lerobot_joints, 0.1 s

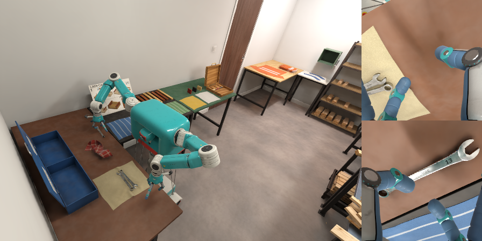R joints 88 123 -111 137 -92 64 20, 234 -477 56, -1 -1 -100, -99 -14 1, 26, tips 0 -19 111, 95 0 110, 0 20 112, -96 0 109. L joints 121 84 -125 139 98 -61 -8, 315 301 105, 0 0 -100, -27 96 0, 45, tips 0 29 123, 96 0 108, 0 -29 123, -96 0 108. Torso joints 380. Base. Camera 868 783 1116, -68 -47 -56, -65 75 15
{"right_j1.pos": 88.3, "right_j2.pos": 123.1, "right_j3.pos": -110.9, "right_j4.pos": 137.0, "right_j5.pos": -92.4, "right_j6.pos": 63.9, "right_j7.pos": 20.4, "right_grip.pos": 20, "right_thumb_x.pos": 0.0, "right_thumb_y.pos": -19.4, "right_thumb_z.pos": 111.4, "right_index_x.pos": 94.9, "right_index_y.pos": 0.0, "right_index_z.pos": 109.8, "right_middle_x.pos": 0.0, "right_middle_y.pos": 19.7, "right_middle_z.pos": 111.5, "right_ring_x.pos": -96.0, "right_ring_y.pos": 0.0, "right_ring_z.pos": 108.8, "left_j1.pos": 120.7, "left_j2.pos": 84.0, "left_j3.pos": -124.6, "left_j4.pos": 138.6, "left_j5.pos": 97.7, "left_j6.pos": -60.6, "left_j7.pos": -7.5, "left_grip.pos": 36, "left_thumb_x.pos": 0.0, "left_thumb_y.pos": 29.3, "left_thumb_z.pos": 123.3, "left_index_x.pos": 96.2, "left_index_y.pos": 0.0, "left_index_z.pos": 108.5, "left_middle_x.pos": 0.0, "left_middle_y.pos": -29.1, "left_middle_z.pos": 123.3, "left_ring_x.pos": -96.2, "left_ring_y.pos": 0.0, "left_ring_z.pos": 108.4, "t1.pos": 380.3, "forward.pos": 0.0, "left.pos": 0.0, "turn_left.pos": 0.0}

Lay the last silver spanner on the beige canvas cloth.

{"right_j1.pos": 87.2, "right_j2.pos": 121.8, "right_j3.pos": -111.9, "right_j4.pos": 136.8, "right_j5.pos": -93.9, "right_j6.pos": 62.0, "right_j7.pos": 21.5, "right_grip.pos": 20, "right_thumb_x.pos": 0.0, "right_thumb_y.pos": -19.3, "right_thumb_z.pos": 111.5, "right_index_x.pos": 97.0, "right_index_y.pos": 0.0, "right_index_z.pos": 107.7, "right_middle_x.pos": 0.0, "right_middle_y.pos": 19.8, "right_middle_z.pos": 111.5, "right_ring_x.pos": -96.4, "right_ring_y.pos": 0.0, "right_ring_z.pos": 108.7, "left_j1.pos": 120.7, "left_j2.pos": 84.0, "left_j3.pos": -124.6, "left_j4.pos": 138.6, "left_j5.pos": 97.7, "left_j6.pos": -60.6, "left_j7.pos": -7.5, "left_grip.pos": 36, "left_thumb_x.pos": 0.0, "left_thumb_y.pos": 29.2, "left_thumb_z.pos": 123.4, "left_index_x.pos": 96.8, "left_index_y.pos": 0.0, "left_index_z.pos": 108.4, "left_middle_x.pos": 0.0, "left_middle_y.pos": -29.4, "left_middle_z.pos": 123.3, "left_ring_x.pos": -96.8, "left_ring_y.pos": 0.0, "left_ring_z.pos": 108.4, "t1.pos": 380.3, "forward.pos": 0.0, "left.pos": 0.0, "turn_left.pos": 0.0}
